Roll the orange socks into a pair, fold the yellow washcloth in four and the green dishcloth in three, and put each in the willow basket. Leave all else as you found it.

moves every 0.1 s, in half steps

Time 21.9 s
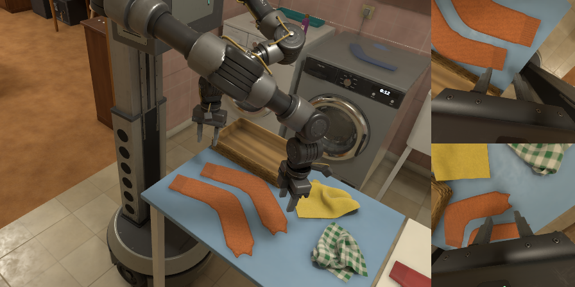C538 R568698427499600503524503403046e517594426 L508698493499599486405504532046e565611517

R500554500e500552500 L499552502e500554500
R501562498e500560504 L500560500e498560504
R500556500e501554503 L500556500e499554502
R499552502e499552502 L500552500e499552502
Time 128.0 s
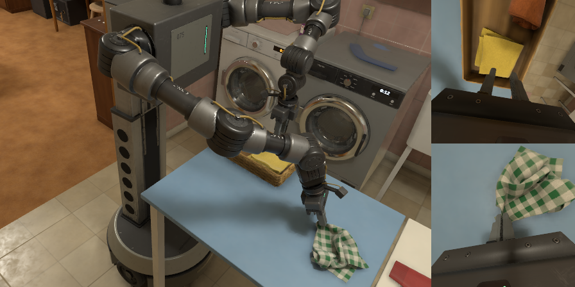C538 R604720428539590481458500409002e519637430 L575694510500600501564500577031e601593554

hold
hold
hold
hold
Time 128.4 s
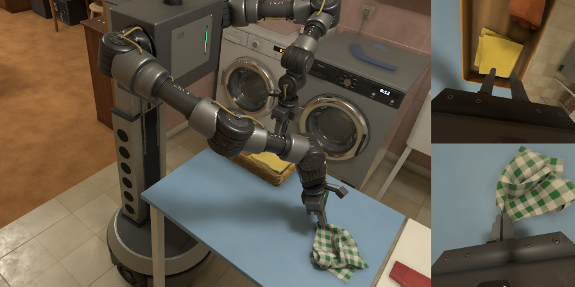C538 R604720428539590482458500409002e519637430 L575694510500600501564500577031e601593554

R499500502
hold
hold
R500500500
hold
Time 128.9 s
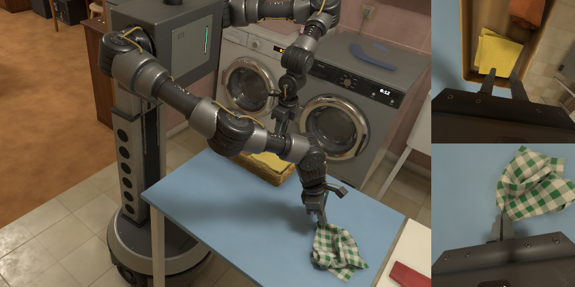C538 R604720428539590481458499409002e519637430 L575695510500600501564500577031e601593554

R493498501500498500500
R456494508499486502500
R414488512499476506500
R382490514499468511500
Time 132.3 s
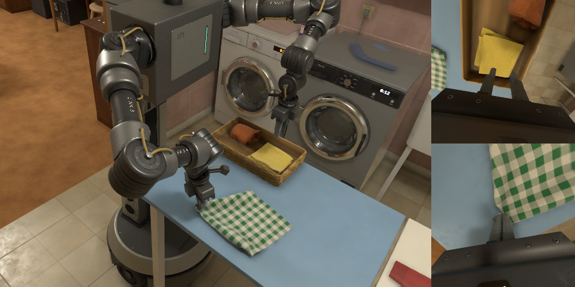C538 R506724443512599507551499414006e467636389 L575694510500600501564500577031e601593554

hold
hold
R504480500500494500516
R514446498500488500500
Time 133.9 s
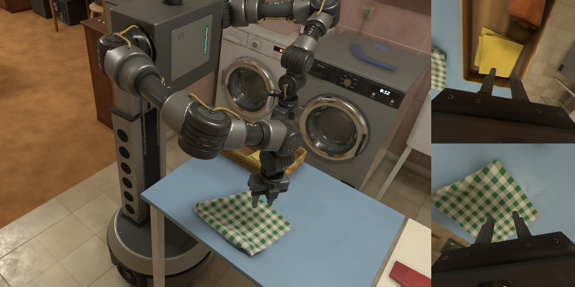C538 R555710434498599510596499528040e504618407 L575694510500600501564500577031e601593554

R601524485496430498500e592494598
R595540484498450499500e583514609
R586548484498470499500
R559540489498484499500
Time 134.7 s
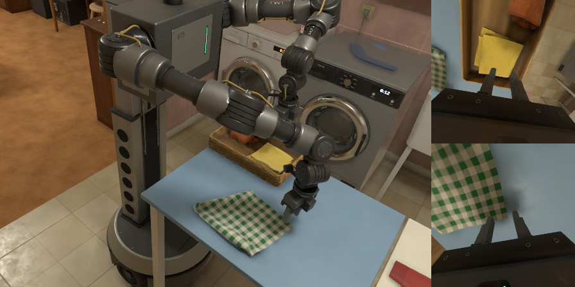C538 R576718431494600508578500562040e524623433 L575694510500600501564500577031e601593554

hold
hold
hold
R499502502
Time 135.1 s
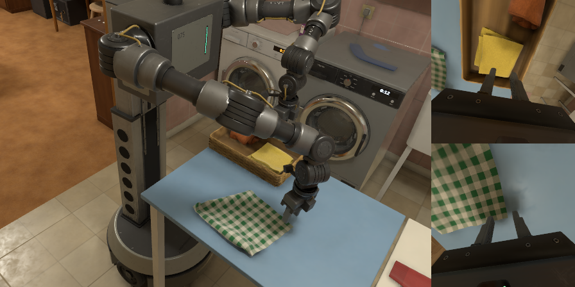C538 R576718431494600507578500562040e524623433 L575695510500600501564500577031e601593554

hold
hold
hold
R499520497
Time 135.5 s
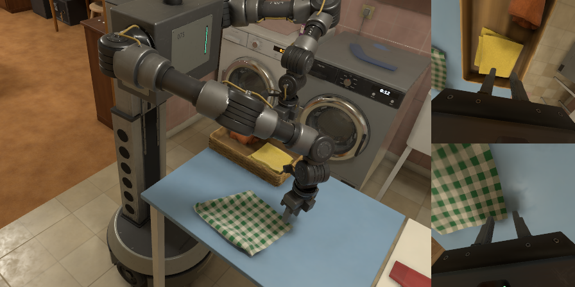C538 R576719431494600507578500562040e524623433 L575694510500600501564500577031e601593554

R499538493500502500500
R496550494
R498546495
R497530496
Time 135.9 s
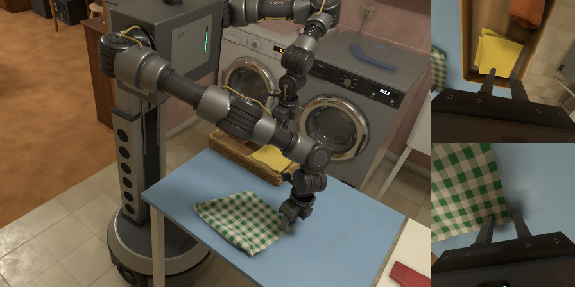C538 R576727430494600508579500562040e524629436 L575694510500600501564500577031e601593554

R495514496498502499490
R494508495
R490506493500500500479
R492506494503500499500
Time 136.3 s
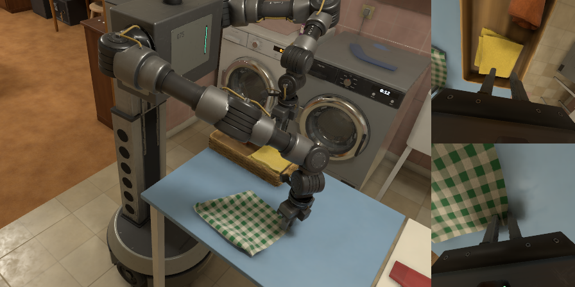C538 R575727429494600507579500561019e524630435 L575694510500600501564500577031e601593554

R492506494503500499490
R488504492
R489504495501500498495
R492504494500500500500
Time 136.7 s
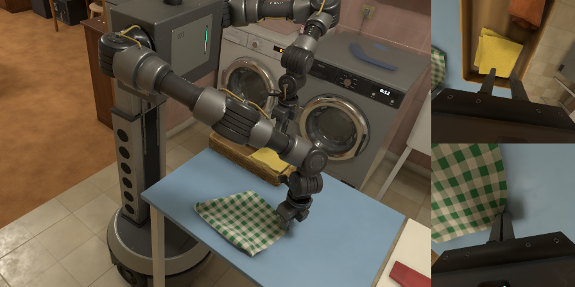C538 R573727428495600507579500561003e522629431 L575694510500600500564500577031e601593554

hold
hold
R499500497
R503476488
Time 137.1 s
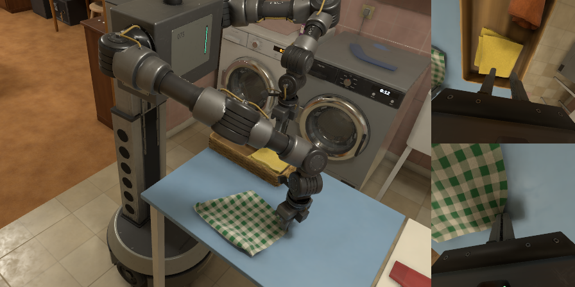C538 R573727427495600507579500561003e522629431 L575694510500600500564500577031e601593554

R508454479
R507454481
hold
hold
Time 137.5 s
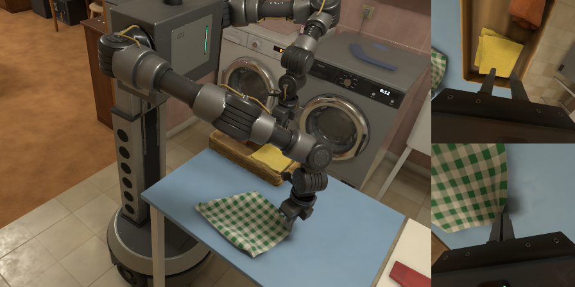C538 R574720425495600507579500561002e522624430 L575694510500600501564500577031e601593554

hold
hold
R521484479491498491500 L495502460495506496509
R542470458483494485500 L488502419489512490500
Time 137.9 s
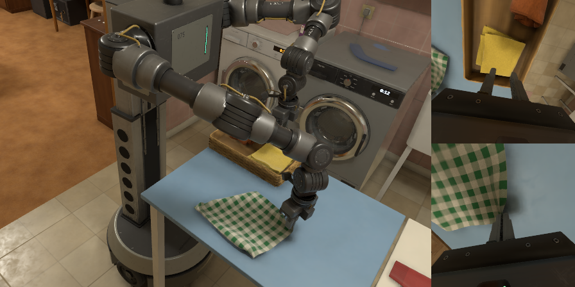C538 R576719423497600504579500561003e522624430 L575695506501600499565500576031e601593553

R559460442477494480500 L484504387486516487500
R558466439475494479500 L483504379486516487500
R561470438474494476500 L483508374488516488500e452510408
R560474440476494477500 L482514369487516489500e445516407
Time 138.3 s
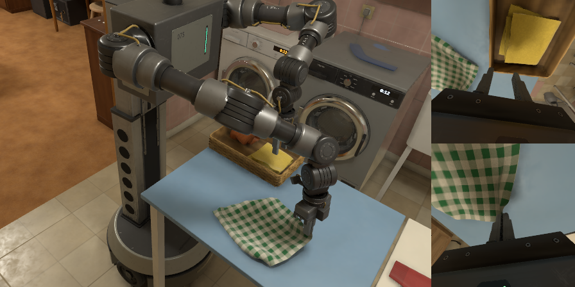C538 R587713411511599488576499565002e523620431 L572696484509599491573500568040e594595537

R563476439476494477500 L481526362489514490500e438528403
R561482438477494480500 L480540354489514490500e432548402
R562486437478494481500 L480554348489512490500e418560398
R559490442479496483500 L480560353489512490500e419580410
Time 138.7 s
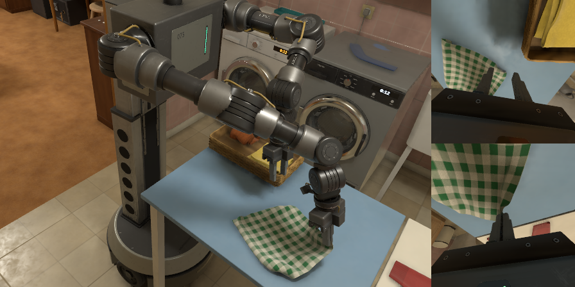C538 R598709400524594475574499568002e525623435 L568704456513598484579500562040e581602519

R541494462484496488500 L487542398e444564442
R520496485 L494520453
R505498498
L501500503
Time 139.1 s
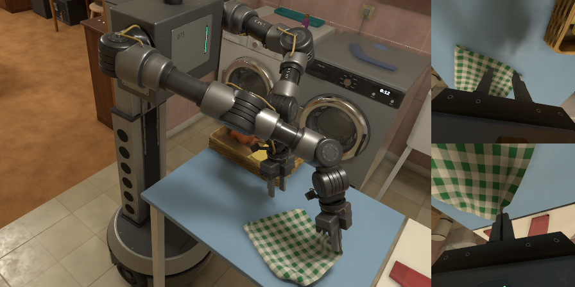C538 R602709396528591470573500569002e527628441 L566708447515597481580500560040e573611511

hold
hold
hold
hold
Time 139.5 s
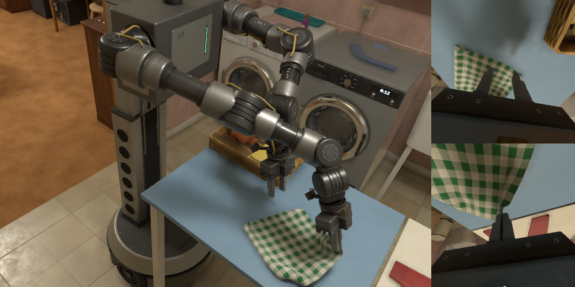C538 R602709396528591470573500569002e527628441 L566708447515597481580500560040e573611511

R498498499 L503500504
hold
hold
hold
hold
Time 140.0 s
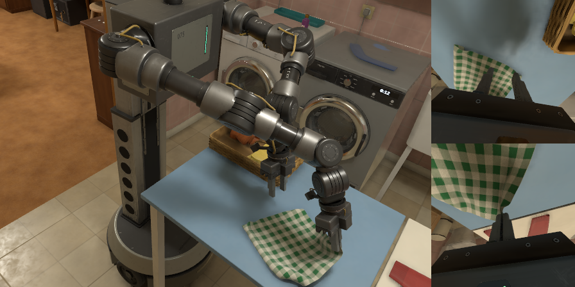C538 R602709396528591470573500569002e527628440 L567708447515597481580500560040e573611512

R489500495504506495500 L520506492498508499500
R485488490507510490500e470466425 L542514483498518499500
R483476485510512485500e453458399 L561520476496524498500
R486470489511510486500 L560520473496524498500
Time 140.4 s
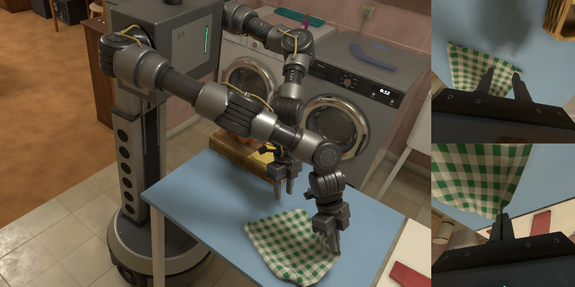C538 R600707395531591472576494565002e522623430 L573710445513597479585500553040e574613512

R484474488511512486500 L561518476496524498500
R483476489510512485500 L558518477496524498500
R481478489510512485500 L560518478495524497500e503538504
R484478488509510486500 L555518478495522497500e499536502
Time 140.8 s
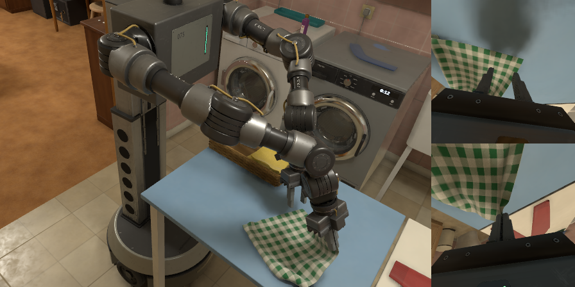C538 R597702393538589475580483558002e513618416 L584714440511596475592500539040e574617512

R486486491507508490500 L538512485496516498500
R495494497
L503500499
hold
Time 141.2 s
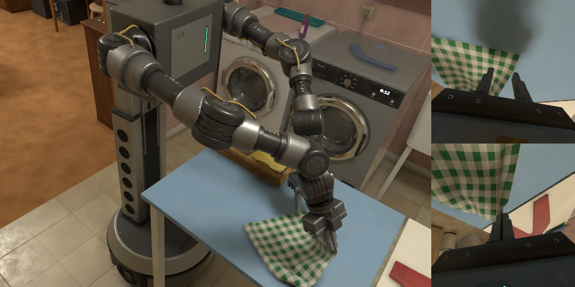C538 R595700391541588476581478555002e509617412 L589715438509596472595500532040e574620512

hold
hold
R498510499 L513516511504498502500
R498518499 L524530523507498503500
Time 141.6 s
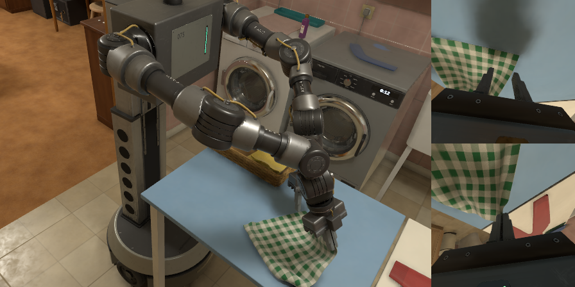C538 R595701391541588476581478555002e509617412 L590716438509596473595500532040e574621512

R500522500 L527542527508498502500e493544501
R502520501 L518542518506498501500
R502518501 L508544506
R498514499 L500540500
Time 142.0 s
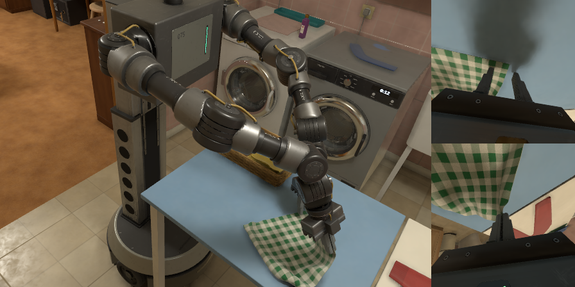C538 R595705391540588476581478555002e510620413 L594724442509597477594500534040e571629512

R498508499 L496528498
L494512499500500500490e492520498
L494508499e495514497
L492506498502500501478
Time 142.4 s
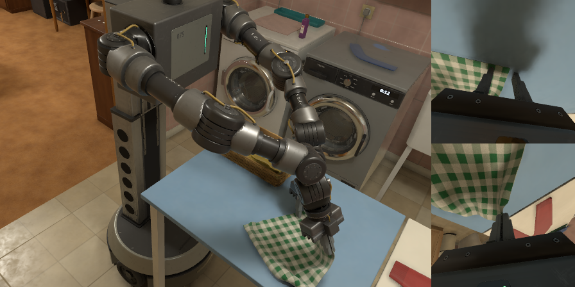C538 R595706391541588476581478555002e510621413 L593726442508597477594500534040e569632511

L488506497
L485504495500500500468
L484504497
L486504497500500500460
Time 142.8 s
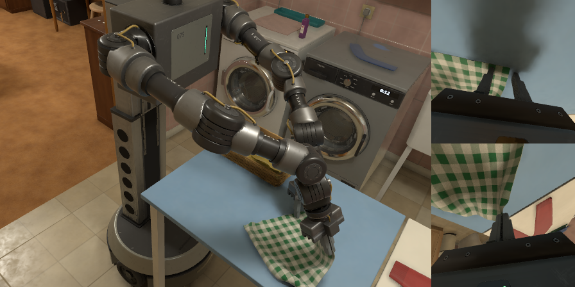C538 R595706391541588476581478555002e510621413 L591726441508597477594500534032e569632511

hold
L498504499
hold
L500498500
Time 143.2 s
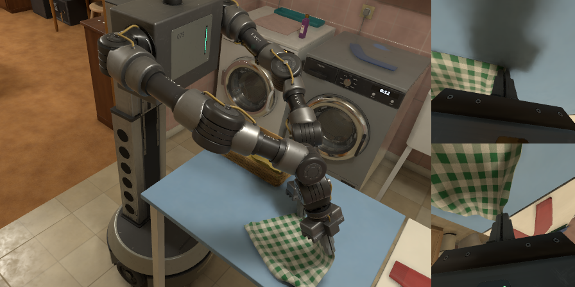C538 R595706391541588476581478555002e510621413 L590726441508597477594500534002e568632510

L496474498
L495452496
L495452496
L496476498
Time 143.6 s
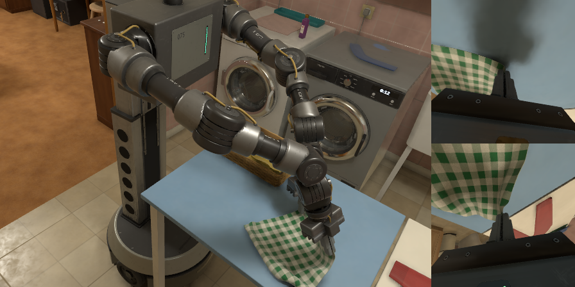C538 R595706391541588476581478555002e510621413 L589720440508597477594500534002e571627511

hold
hold
hold
hold
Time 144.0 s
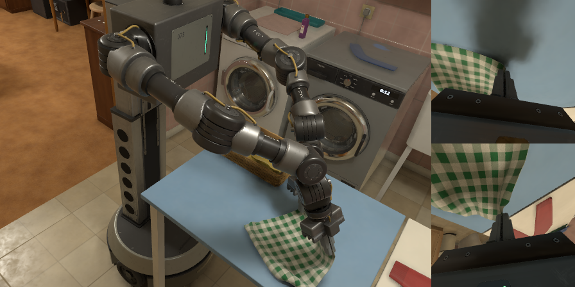C538 R595706391541588476581478555002e510621413 L589720440508597477594500534002e571627511

hold
R501498503
hold
hold
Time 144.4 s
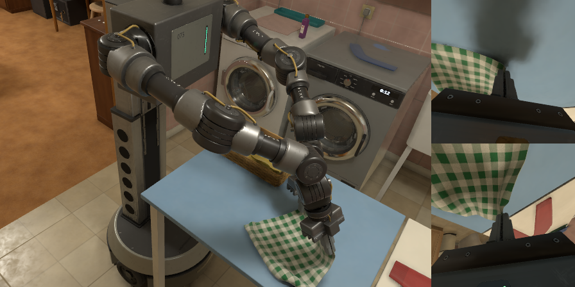C538 R595706392541588476581478555002e510621413 L589720440508597477594500534002e571627511

hold
R491476500504508502500 L498444504501506498500
R482452500507516503500 L496388505501514498500
R471430499512520503500 L497350507500518500500
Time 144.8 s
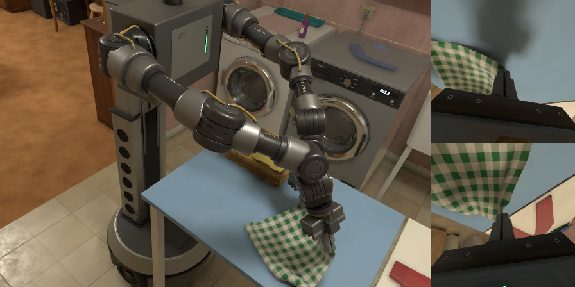C538 R594702391539589476583477551002e509618412 L589711440508597477595499530002e574620513

R462420501513524504500 L491352509502522501500
R449402500517536506500 L490356511502532501500
R436386500522548509500 L488358510504542500500
R419372503528556511500 L487364514504550500500
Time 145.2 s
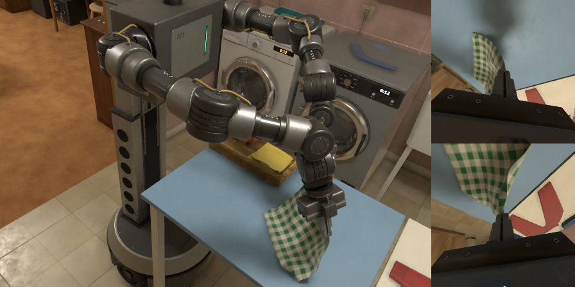C538 R585685391531592478593476529002e504607407 L587684442504597477599499512002e579600517

R408374506530558512500e460404481 L485376513504552500500
R402398510531562513500e459406484 L486404511504554502500
R401428512531564515500e455414487 L486432506504556502500
R399456515533568514500e449432482 L488458503503558499500
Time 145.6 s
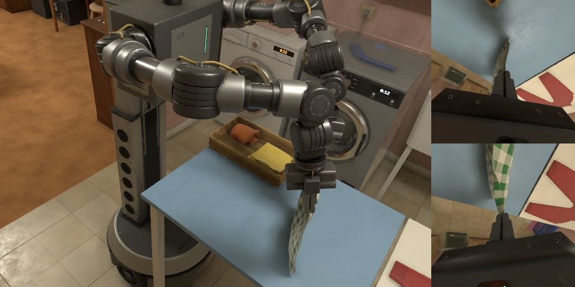C538 R568665393518597487597480488002e496591403 L584665444496598479597499478002e576586519

R398470517535568515500e442442478 L487470496503558499500
R394480522535570515500e433452474 L485480495503558499500
R398486526533564514500e429462472 L483484494504556500500
R428492520522544509500e448476479 L488490497503538499500
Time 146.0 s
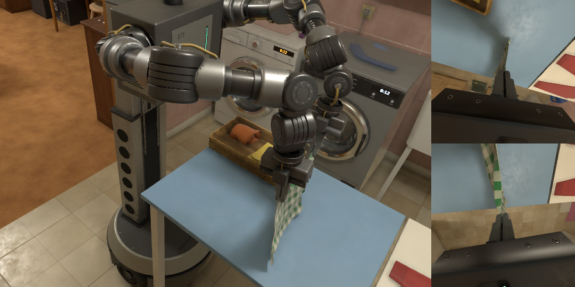C538 R550661397508600502583495445002e484581398 L582660443489598484582500443002e571582516

R466496510511520505500 L495496497500518500500
hold
R504500502502502501500
hold
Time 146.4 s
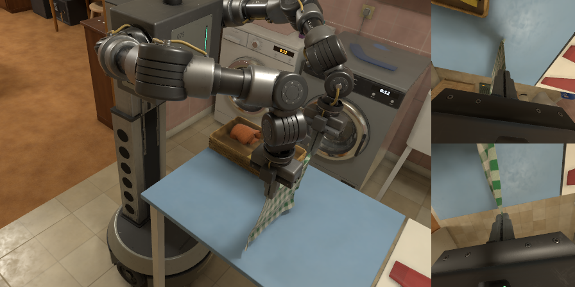C538 R545660399506600507578499437002e481580397 L581660443488598485578500437002e570581515

hold
R496500498500500500500
R498500499
L499500502
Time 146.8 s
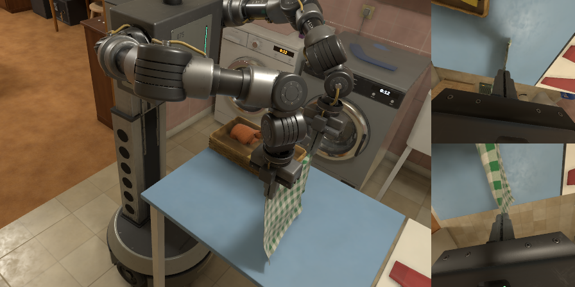C538 R545660398506600507578500437002e481580397 L581660442488598485578499437002e570581515

L499500502
hold
hold
hold
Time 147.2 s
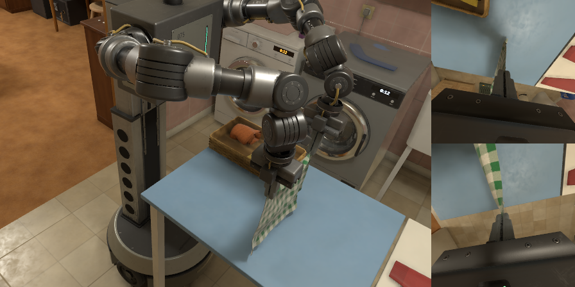C538 R545660398506600507578500437002e481580397 L581660443488598485578500437002e570581515

hold
hold
hold
hold
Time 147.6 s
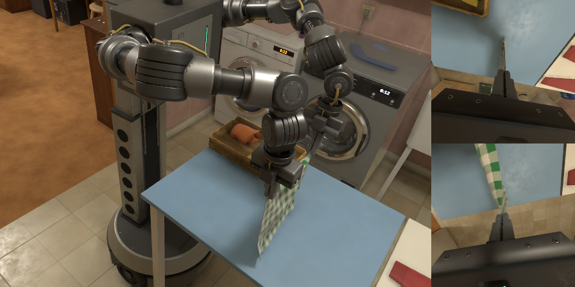C538 R545660398506600507578500437002e481580397 L581660443488598485578500437002e570581515

hold
hold
hold
hold
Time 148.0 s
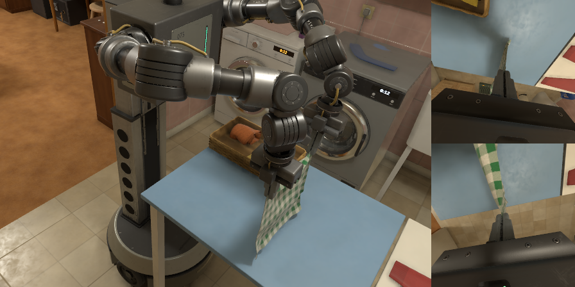C538 R545660398506600507578500437002e481580397 L581660443488598485578500437002e570581515

hold
hold
hold
hold
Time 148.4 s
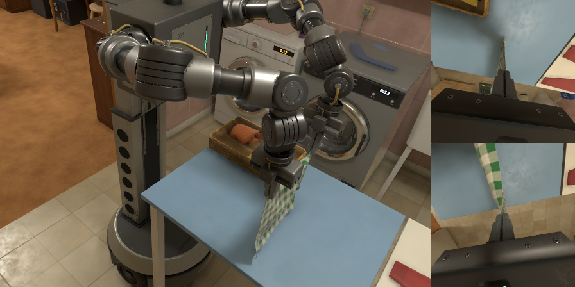C538 R545660398506600507578500437002e481580397 L581660443488598485578500437002e570581515

hold
hold
hold
hold
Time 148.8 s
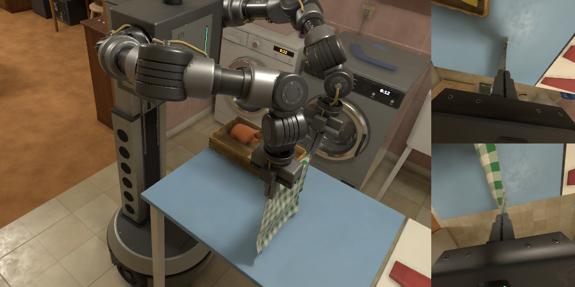C538 R545660398506600507578500437002e481580397 L581660443488598485578500437002e570581515

hold
hold
hold
hold
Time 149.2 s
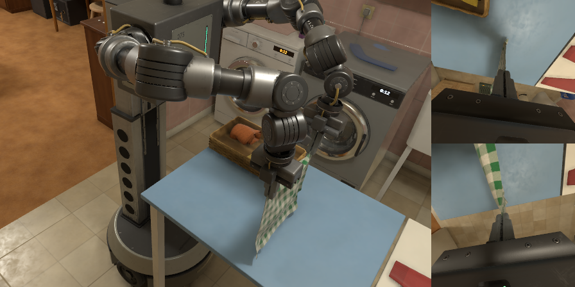C538 R545660398506600507578500437002e481580397 L581660443488598485578500437002e570581515

hold
hold
R473518523e478494491 L473520523
R445538544e455502478 L445538544
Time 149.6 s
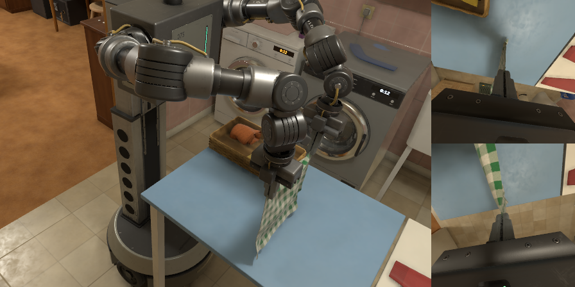C538 R544661399506600507578500437002e480580397 L580661443488598485578500437002e571581516

R424552561e442514469 L426552562
R423554563e448526470 L423550563
R426556562 L424554561
R428558556 L428558556
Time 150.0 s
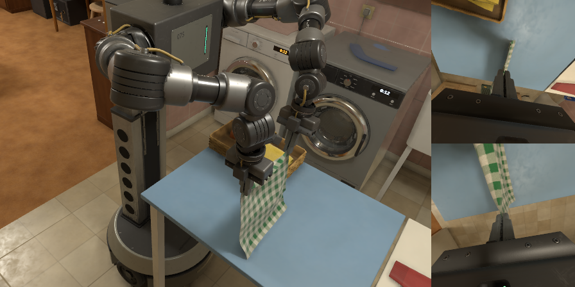C538 R530671411506600506578499437002e470584392 L566671455489598484578499437002e581583525

R431562555 L431564555e523526513
R431566555 L431566555
R434568554 L434568554
R435572551 L436570553
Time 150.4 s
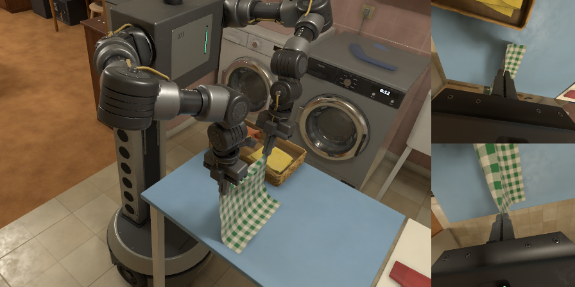C538 R518683421506600507578499437002e465591388 L553683465488598485578499437002e585589527

R436576549 L440576551502500501500
R439578548502500501500 L439578548
R441580549503500504500 L440580546503500504500
R442580547504500506500 L442580547505500504500
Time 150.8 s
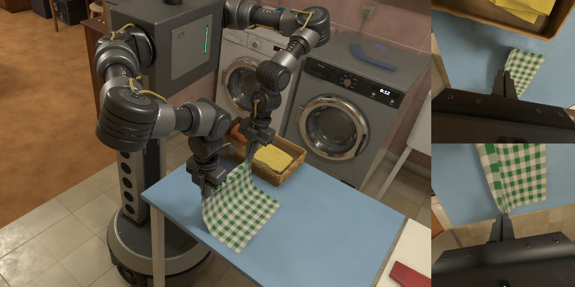C538 R506698430505600507578500437002e465602386 L542697474488598485578500437002e586599525

R444582546504500506500 L443582548504500506500
R448576544505500504500 L448578544504502506500
R465552527 L464552529
R482524514504500502500 L482524514
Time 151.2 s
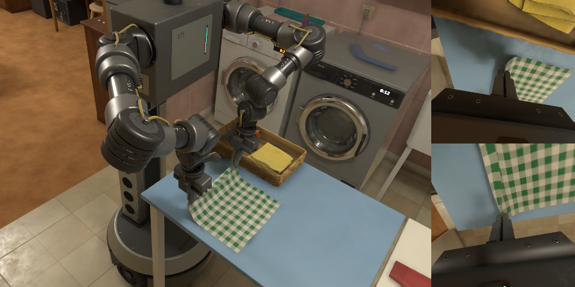C538 R497712438502600510578504437002e466614386 L532712482484598488577505437002e585612523

hold
hold
hold
hold
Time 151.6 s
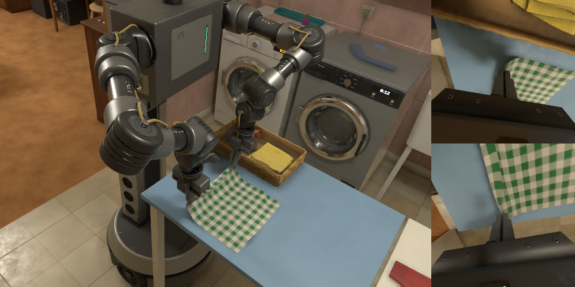C538 R496712438502599511578505437002e466615386 L532712482484598488577505437002e585613523

hold
L503500499
L504500500
hold
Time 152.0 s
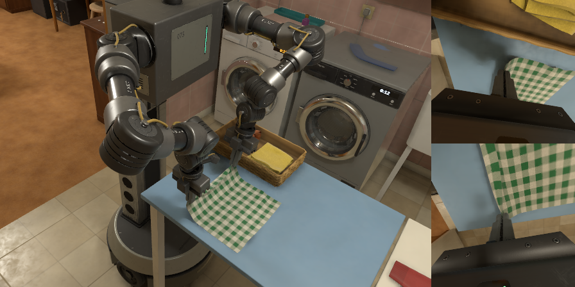C538 R496712438502599511578505437002e466614386 L532712482484598488577505437002e585613523

hold
hold
R523492480498498499500 L520492481499498497500e499482497
R547488458495498496500 L543488461497496496500
R567502444493498492500 L562500446495498493500
